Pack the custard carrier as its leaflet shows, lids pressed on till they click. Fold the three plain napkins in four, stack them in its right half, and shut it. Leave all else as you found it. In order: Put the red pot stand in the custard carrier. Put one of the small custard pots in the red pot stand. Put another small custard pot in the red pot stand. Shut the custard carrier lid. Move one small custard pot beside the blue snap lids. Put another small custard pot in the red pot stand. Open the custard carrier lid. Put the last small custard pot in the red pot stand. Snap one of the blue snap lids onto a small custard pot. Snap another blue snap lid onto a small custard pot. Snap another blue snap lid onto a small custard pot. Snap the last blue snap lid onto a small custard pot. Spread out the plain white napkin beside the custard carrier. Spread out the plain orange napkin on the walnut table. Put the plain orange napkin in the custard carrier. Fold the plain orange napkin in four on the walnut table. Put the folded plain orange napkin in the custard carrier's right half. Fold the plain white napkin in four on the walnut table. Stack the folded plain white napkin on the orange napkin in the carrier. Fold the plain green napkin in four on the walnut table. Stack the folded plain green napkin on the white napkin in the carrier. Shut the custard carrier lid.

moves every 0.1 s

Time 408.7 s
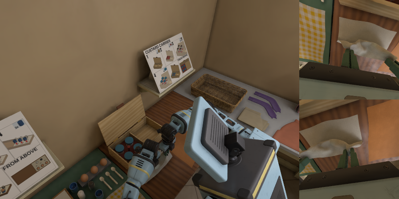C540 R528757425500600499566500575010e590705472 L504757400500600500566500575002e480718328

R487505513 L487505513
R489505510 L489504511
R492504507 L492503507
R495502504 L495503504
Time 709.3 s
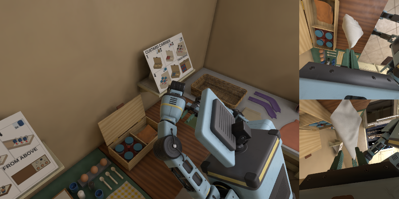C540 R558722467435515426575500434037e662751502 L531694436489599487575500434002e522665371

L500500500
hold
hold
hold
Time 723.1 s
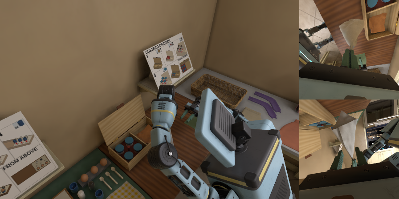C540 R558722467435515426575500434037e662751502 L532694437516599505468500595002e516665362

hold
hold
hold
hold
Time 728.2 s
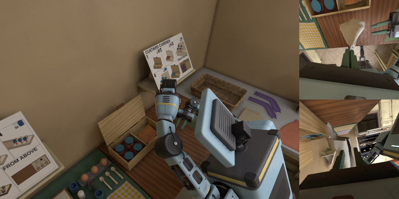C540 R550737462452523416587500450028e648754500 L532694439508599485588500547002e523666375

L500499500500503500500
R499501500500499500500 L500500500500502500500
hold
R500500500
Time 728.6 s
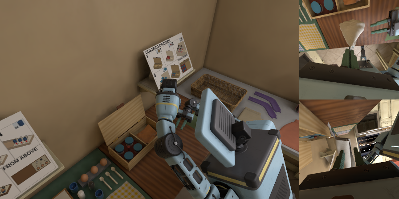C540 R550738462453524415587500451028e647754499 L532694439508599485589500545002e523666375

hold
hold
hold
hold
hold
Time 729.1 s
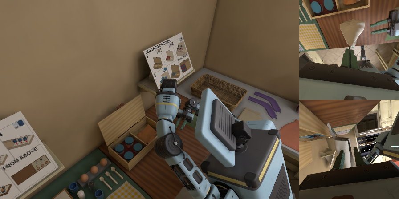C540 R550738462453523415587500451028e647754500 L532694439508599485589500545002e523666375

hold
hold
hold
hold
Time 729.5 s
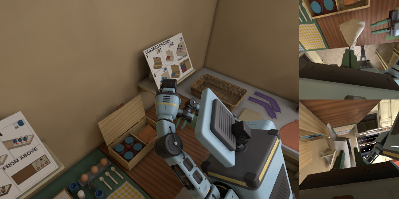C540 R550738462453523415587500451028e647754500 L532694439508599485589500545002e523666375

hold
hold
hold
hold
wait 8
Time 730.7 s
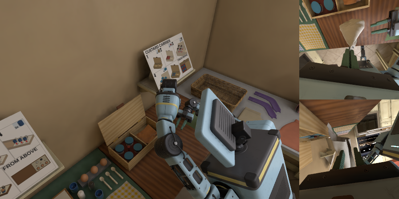C540 R550738462453523415587500451028e647754500 L532694439508599485589500545002e523666375

hold
hold
hold
hold
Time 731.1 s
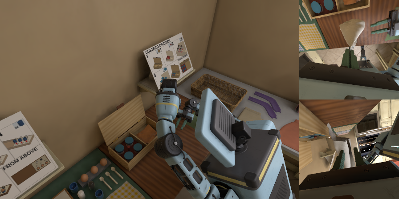C540 R550738462453523415587500451028e647754500 L532694439508599485589500545002e523666375

hold
hold
R500500498
R500501495500500500495
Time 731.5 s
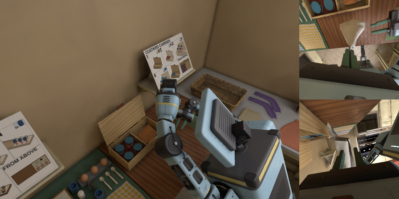C540 R550738462453523415587500451028e647754499 L532694439508599485589500545002e523666375

R501502491
R502502489500500500497
R501502487
R500503486
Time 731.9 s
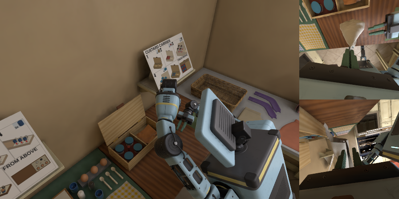C540 R551738457452524415587500451020e648756499 L532694439508599485589500545002e523666375

R498504487
R495503487
R494503488
R494503489
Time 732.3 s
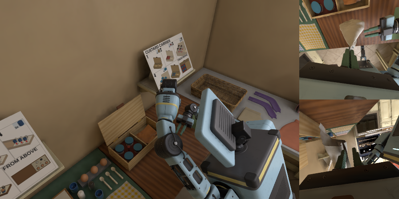C540 R549740452453524415587500451020e646757498 L532694439508599485589500545002e523666375

R494502492
R494502494
R493502497
R494501498
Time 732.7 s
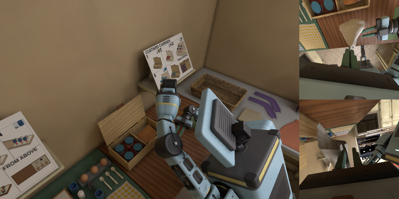C540 R546741448453524415587500451020e644758497 L532694439508599485589500545002e523666375

R494501499
R495501499
R496501499
hold
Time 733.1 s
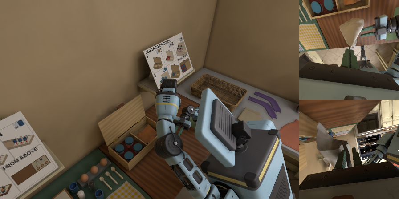C540 R544741448453524415587500451020e642758496 L532694439508599485589500545002e523666375

R499500500
hold
hold
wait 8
R498500500
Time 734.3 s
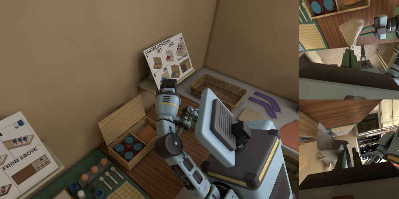C540 R544741448453524415587500451020e641758496 L532694439508599485589500545002e523666375

R496500500
R494501497
R494502494
R495503491
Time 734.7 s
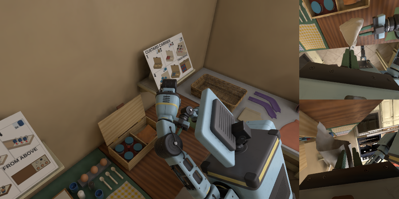C540 R541742446453524415587500451020e639758496 L532694439508599485589500545002e523666375

R495503490500500500497
R496502491
R497502492500500500493
R499501495
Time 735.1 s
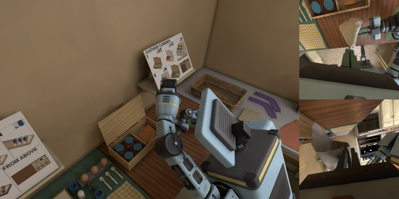C540 R540743443453524415587500451013e637759494 L532694439508599485589500545002e523666375

R501501497
hold
hold
R500500500500500500487
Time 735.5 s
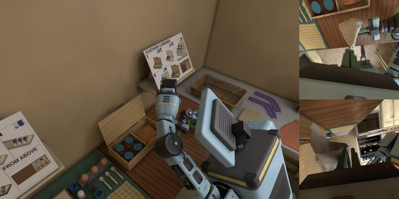C540 R540743441453524415587500451013e638759494 L532694439508599485589500545002e523666375

hold
hold
hold
hold
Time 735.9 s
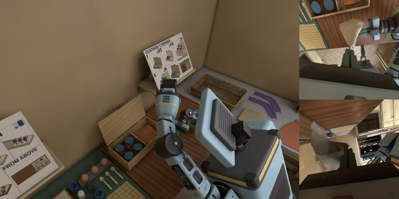C540 R540743441453524415587500451002e638759494 L532694439508599485589500545002e523666375

hold
hold
hold
hold
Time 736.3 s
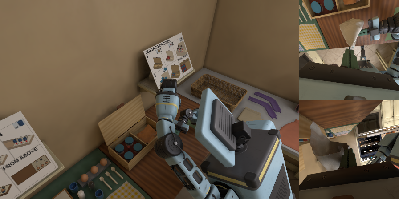C540 R540743441453524415587500451002e638759494 L532694439508599485589500545002e523666375

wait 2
R501499501 L500500500500499500500
R503499502501500500500 L500500499500498499500
R505498503502501499500 L501500498501496499500
R506497503503501498500 L502500498502493499500
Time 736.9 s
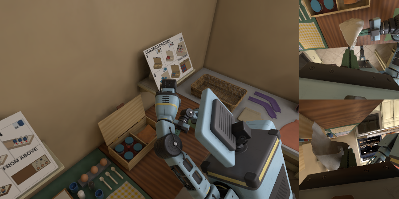C540 R541743442452525416587500451002e639759495 L532694439509599485588499547002e522666374

R507496504503501498500e507489508 L502499497502491499500
R509496506504501497500e508488509 L501500496502490499500
R512495508504501496500 L502500496502488499500e496495488
R513494509505501496500 L502500496502486499500
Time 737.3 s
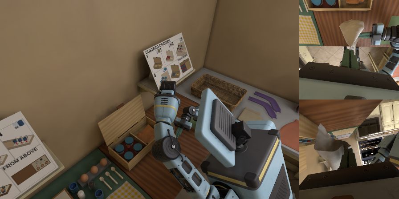C540 R544741444452531418586499449002e642754499 L533694437512599490580497559002e520665370

R513493508505501497500 L503499496503485499500
R513493508505501496500 L502500496503485498500
R512492508505501496500 L502500495503486498500
R512492508506501496500 L502500495503486498500
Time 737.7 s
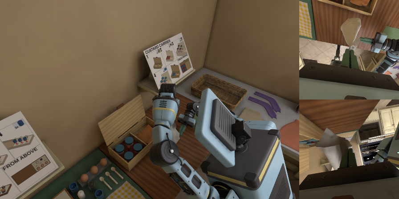C540 R551737449453541422585498447002e646748502 L534694435515599498563492577002e517664364

R512492507506502496500 L503500495503486498500e491504489
R512491507505502496500 L502501496502485498500e491505490
R512491507505501496500 L502501496502485498500e491505490
R511490507505501496500 L503501496503486498500e490507490
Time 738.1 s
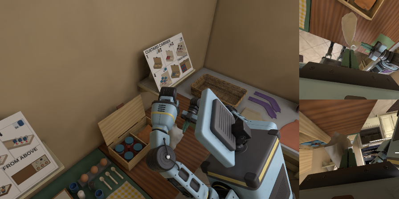C540 R556734452454550427584498445002e649742505 L535694433518598505544487589002e514666358

R511491507505501496500 L502501495502486498500e491506489
R511491506505501496500 L502501495502486497500e491506490
R510490506505502496500 L502502496502486496500e490509491
R509490506506502496500 L502503496501486496500e492508490
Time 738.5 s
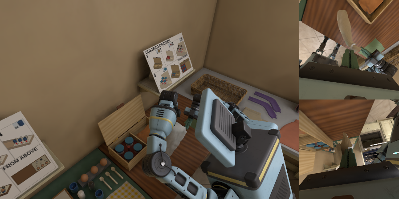C540 R561729455455559432582497443002e651736507 L536695431520597513523483596002e509669354

R509490505506501497500 L502503495501487495500e492508491
R509490505505501497500 L503503495501487495500e490511491
R509490505505502496500 L502504495501486494500e491510490
R509491505505502496500 L502504496501487493500e493507488
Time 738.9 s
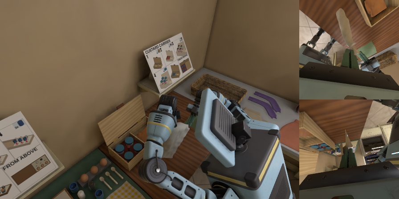C540 R565725457457566439581498441002e652730509 L537696429524595519500480598002e506673350

R508491504505501496500 L502504496501487493500e492510490
R508490503505501496500 L503505496501487493500e490514491
R507491503505502496500 L502507495500488492500e491513490
R507492503506502496500 L502507495500488491500
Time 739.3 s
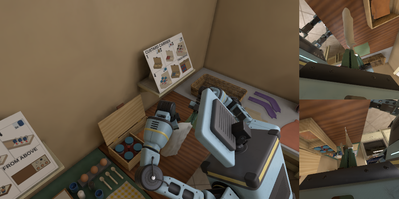C540 R568721458460573444580498439002e651724509 L538698428529592525481480596002e502678345

R507492503506501496500 L502508496501487491500
R506492502505501496500 L502508495501487491500
R506492502505501496500 L502508495500488490500
R506492502505502496500 L502508496500488490500
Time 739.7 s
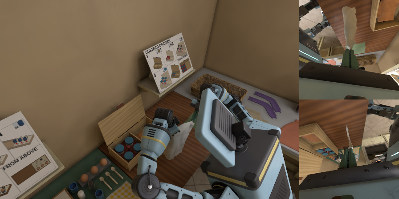C540 R571718459463579451578498438002e649719510 L539702425536588532460483590002e499682338

R505491501505502496500 L502508496501488491500
R505491500506501496500 L503509495501488491500
R504492500506501496500 L502509495500488491500
R503492500505502496500 L501509496500488491500
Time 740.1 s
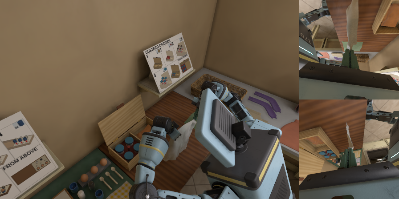C540 R573713460468586460577499436002e647713509 L541706423542581541440491580002e497687331

R503493500504502497500 L502508496501489492500
R503493500504501497500 L502507496501490493500
R503494499504501497500 L501506497500492494500
R502496499 L500505498500494495500
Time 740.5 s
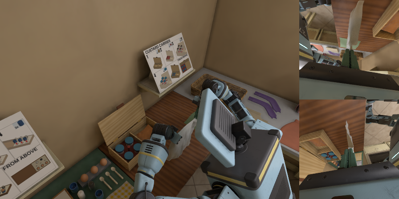C540 R575710459471590467575500434002e644709509 L541709422544576548428498569002e496690324

R502498501502500499500 L500503498500496497500
R501498501 L501502498500498498500
L500501499500499499500
L499500500
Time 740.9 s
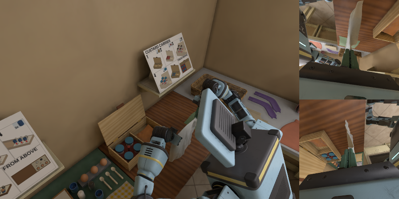C540 R575710459472590468575500434002e643708508 L542710421545574550425500566002e496692322

hold
hold
hold
hold
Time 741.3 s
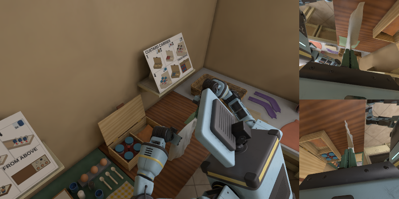C540 R575710459472590468575500434002e643708508 L541710421545574550425500566002e496692323

hold
hold
hold
hold
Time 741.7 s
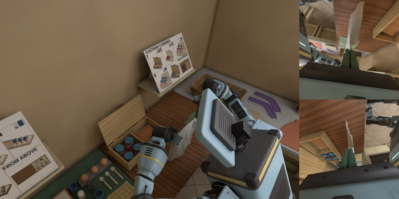C540 R575710459472590468575500434002e643708508 L541710421545574550425500566002e496692323

hold
hold
hold
R502501499 L501501499
R503502498 L503503497
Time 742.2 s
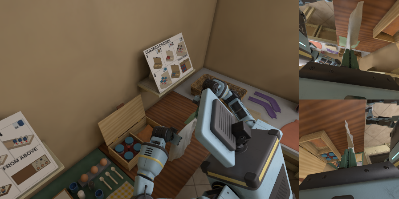C540 R575710459472590468575500434002e643708508 L542710421545574550425500566002e496692323

R505505496 L505505495
R507507494 L506507494e501499493
R508508493500500499500 L507509493
R509509493 L509509492
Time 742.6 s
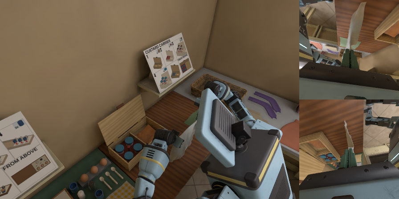C540 R578712457472590468575500434002e645709509 L544713419545574550425500566002e496692320

R508510493 L508510493499500501500
R507510494 L506510494
R505511496 L504511496
R503512498 L502513498
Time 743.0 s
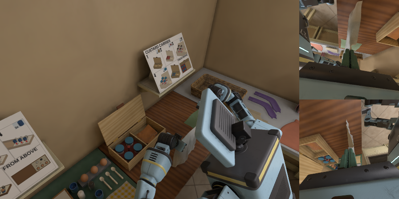C540 R581717454472591468575500434002e648712509 L547718416544575550425500566002e496693318

R499512501 L499512501
R496511504e505504501 L496511503
R492510507 L492510506
R490508509 L489508509
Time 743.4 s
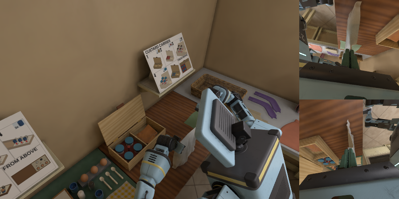C540 R580722455472591468575500434002e649714510 L546722417544575550425500566002e495695319

R489507511 L488507510
R488506511 L488507510
R488506511 L488507510
R488507511 L488507510
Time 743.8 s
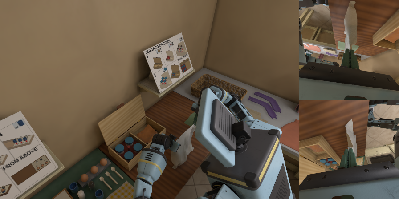C540 R574725460473591468575500434002e647716509 L541726422544575550425500566002e495698322

R489509510 L488508510
R489510510 L488510510e499502506
R489511510 L488512510
R490513511 L488512510
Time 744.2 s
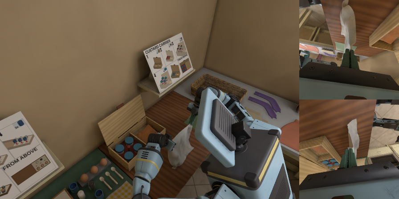C540 R569730465473591468575499434002e646719509 L535730427544575550425500566002e494699325

R490513511 L489513509
R490513510 L489513509
R489513510 L488513509
R489513510 L488513509
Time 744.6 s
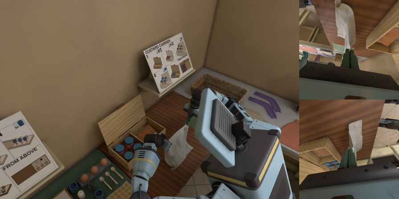C540 R565735469473591468575499434002e645722509 L531736430544575550425500567002e493703328

R490512510 L488512510
R490512510 L489513510
R489513510 L489513509
R489513510 L488513509
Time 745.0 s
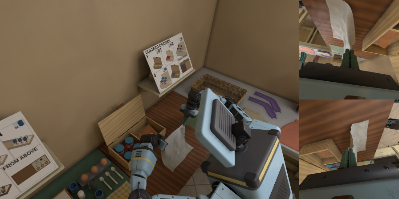C540 R559741473472591468575499434002e643725508 L526742435544575550425500566002e493706331

R490513510 L488512509
R490513510 L489513509e500502508
R489513510 L489513509
R489512510 L488513509
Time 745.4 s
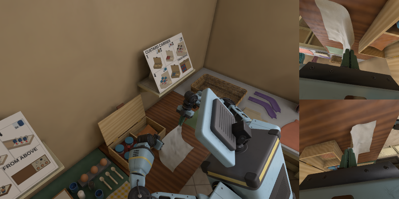C540 R554747478472591468575500434002e641727507 L521748440544575550425500567002e492708335

R490513510 L488513509
R490513510 L489512509
R491511510 L490511508
R492509509 L490510507
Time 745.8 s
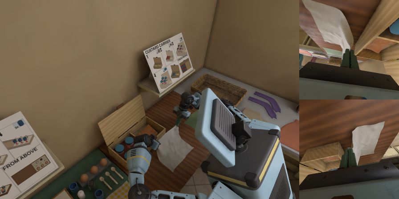C540 R550753482473591468575499434002e638729506 L516754444544574550425500567002e492711339

R494507506 L493507505
R496505504 L496504503
L497501501
R500500501
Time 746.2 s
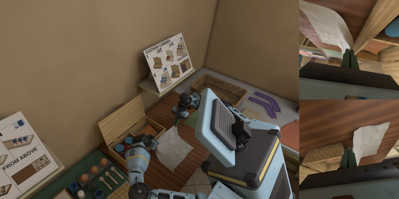C540 R548755484472591468575500434002e637730506 L514756445544574550425500566002e493713341

hold
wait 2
R502499499501500500500 L501500498
R504500497 L503500496501499501500
R506500494502501502500 L506500493501499502500
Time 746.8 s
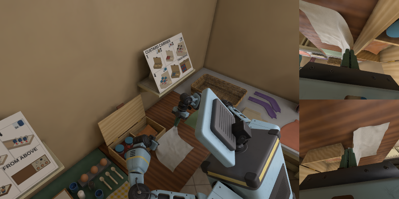C540 R548755483472591469575500434002e637730506 L515756445544574551425499566002e492713340

R508501491502501503500 L508501491502500503500
R511501488503500503500 L511501489503500503500
R513501486503500503500 L513502487503500503500
R513502485503500504500 L514503485503500504500
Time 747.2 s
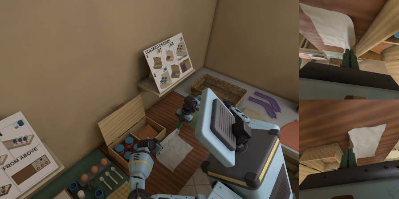C540 R553756477467591474574508434002e643731507 L520757439540574554425492566002e492712334

R513503485503500504500 L514504485503500504500e500495483
R514504485504500504500e516500503 L514504486504500504500
R514505485504500504500 L514505485504500504500
R514506485503499504500 L514507485503500504500
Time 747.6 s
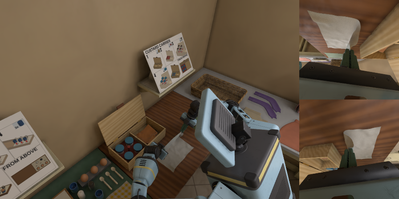C540 R560758471461590479574517434002e650732508 L526759433535573558426484565002e492711326

R514508485503499504500 L514509486503500504500
R513509486503500504500 L513509487503500504500
R512510487503500504500 L512510487503500504500
R511512488503500503500 L511511488503500504500
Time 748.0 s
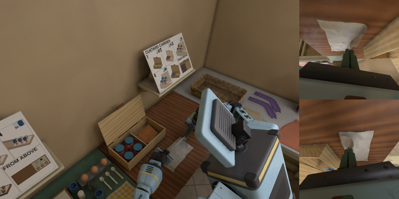C540 R565762465456588483573524436002e656734508 L532763427530572562427476564002e493712320

R511513490503500503500 L511513489503500503500
R510513490503500503500 L510514491503500503500
R509513491503500503500 L509514492502501503500
R508512493502500502500 L508512492502500502500
